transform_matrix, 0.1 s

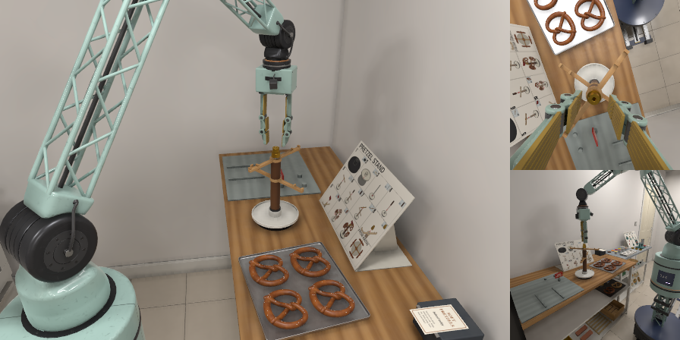R 552 -564 343, -4 1 -100, 44 90 0, 52. Base. Camera -647 -336 862, 88 -11 -47, -14 -99 -2
matrix: -0.899 0.436 -0.035 0.552 0.436 0.900 0.014 -0.564 0.038 -0.003 -0.999 0.343; gripper: 0.052
base: 0.000 0.000 0.000

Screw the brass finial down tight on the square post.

matrix: -0.845 0.535 -0.001 0.553 0.535 0.845 0.002 -0.566 0.002 0.001 -1.000 0.344
